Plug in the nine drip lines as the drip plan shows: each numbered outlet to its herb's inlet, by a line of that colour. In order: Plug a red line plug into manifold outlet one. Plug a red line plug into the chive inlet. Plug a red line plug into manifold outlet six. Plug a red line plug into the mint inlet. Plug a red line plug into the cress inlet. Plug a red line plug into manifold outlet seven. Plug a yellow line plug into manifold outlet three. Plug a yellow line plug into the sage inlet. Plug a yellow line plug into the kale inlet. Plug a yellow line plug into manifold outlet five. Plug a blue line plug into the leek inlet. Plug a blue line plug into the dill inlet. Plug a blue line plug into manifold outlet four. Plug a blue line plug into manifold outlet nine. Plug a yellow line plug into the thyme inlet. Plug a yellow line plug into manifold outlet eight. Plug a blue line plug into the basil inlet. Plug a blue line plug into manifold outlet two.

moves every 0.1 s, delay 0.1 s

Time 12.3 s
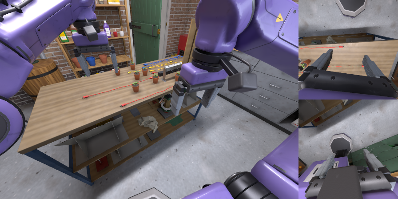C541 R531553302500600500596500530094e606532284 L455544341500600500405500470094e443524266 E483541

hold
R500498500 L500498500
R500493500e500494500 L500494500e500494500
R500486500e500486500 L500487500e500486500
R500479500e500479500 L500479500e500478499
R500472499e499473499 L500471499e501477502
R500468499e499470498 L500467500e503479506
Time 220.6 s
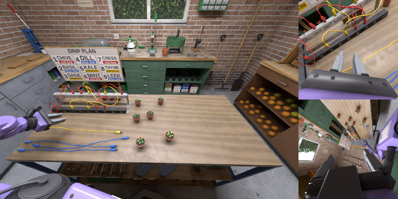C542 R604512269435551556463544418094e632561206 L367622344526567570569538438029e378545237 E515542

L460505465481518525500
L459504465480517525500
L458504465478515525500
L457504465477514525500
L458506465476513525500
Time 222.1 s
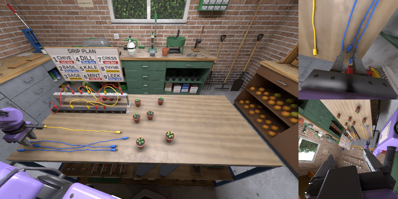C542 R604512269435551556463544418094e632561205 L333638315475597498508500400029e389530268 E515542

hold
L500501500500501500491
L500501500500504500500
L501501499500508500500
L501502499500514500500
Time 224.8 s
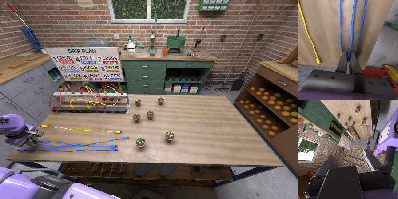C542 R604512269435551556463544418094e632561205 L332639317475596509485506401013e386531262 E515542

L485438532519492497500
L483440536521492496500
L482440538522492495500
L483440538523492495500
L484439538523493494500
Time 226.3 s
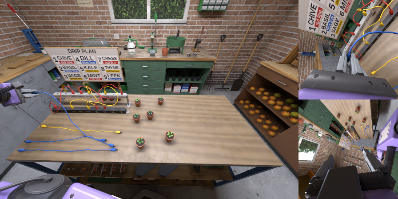C542 R604512269435551556463544418094e632561206 L344586361494555583533580449013e381537241 E515542

L569512519514498480500
L569513519512498479500
L568512519510497478500
L568513519508497477500
L568513519507496477500
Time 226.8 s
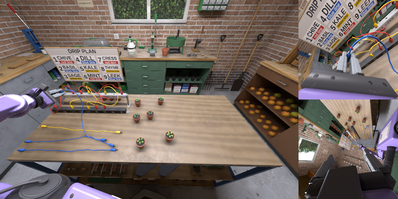C542 R604512269435551556463544418094e632561206 L373591369505539592558574466013e378543238 E515542

L567513518506496476500
L567513518505495476500
L566513518504495476500
L566513518503494477500e492522536
L566514518502493477500
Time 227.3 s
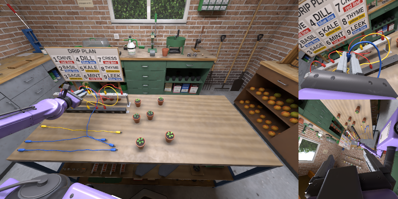C542 R604512269435551556463544418094e632561206 L401596377510529595582552476013e374551247 E515542

L565515519501492476500
L562518522500491475500
L555523527499489474500
L546528534498488474500
L531531540498489478500
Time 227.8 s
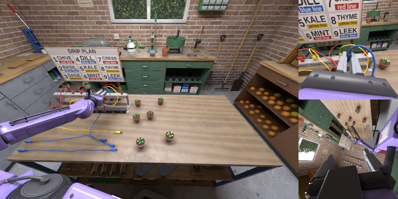C542 R604512269435551556463544418094e632561206 L426604386507525597597520488013e372566266 E515542

L516529544499491483500
L506522539499494489500
L501513531
L499505519
hold
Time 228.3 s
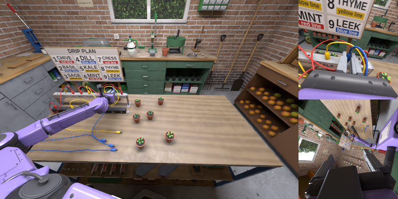C542 R604512269435551556463544418094e632561205 L432613401502526596600500498014e379585283 E515542

hold
hold
hold
hold
hold
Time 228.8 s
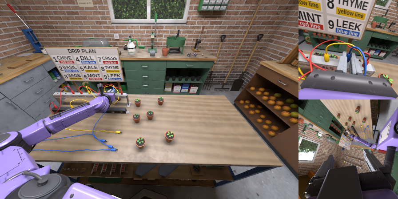C542 R604512269435551556463544418094e632561206 L432613403502526596600500498014e379586284 E515542

L499500500
hold
hold
L499502500
L499503501
L499505501
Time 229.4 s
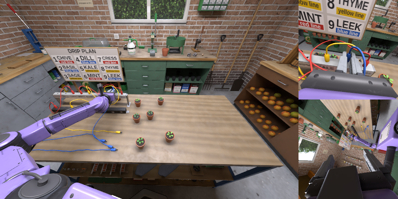C542 R604512269435551556463544418094e632561205 L432614403502526596600500498014e379586284 E515542

L500506501
L500507500
L500508500
hold
hold
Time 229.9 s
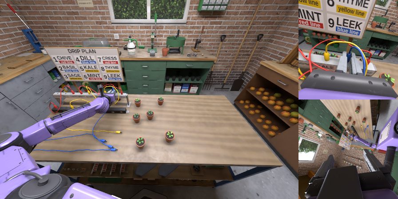C542 R604512269435551556463544418094e631561206 L431615403503526597600500497013e380587285 E515542

hold
hold
hold
L499508500
L499512500498500500500
L499516500497500500500
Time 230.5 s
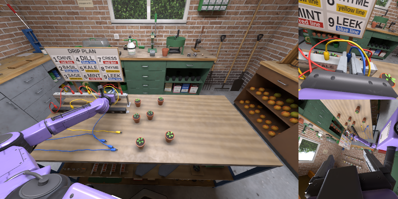C542 R604512269435551556463544418094e631561206 L431616404503525597600500497013e380587285 E515542

L499518500496500500500
hold
L499512500
L499507500498500500500
L499501500499500500500
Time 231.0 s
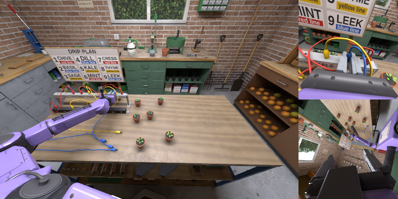C542 R604512269435550556463544418094e631561206 L431618404503525597600500497013e380588286 E515542

L499500500
hold
hold
hold
L500500500500500500516
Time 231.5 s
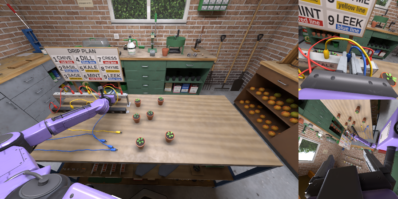C542 R604512269435551556463544418094e631561206 L431618403503526597600500497013e380588285 E515542

hold
hold
hold
L500498493
L500496482
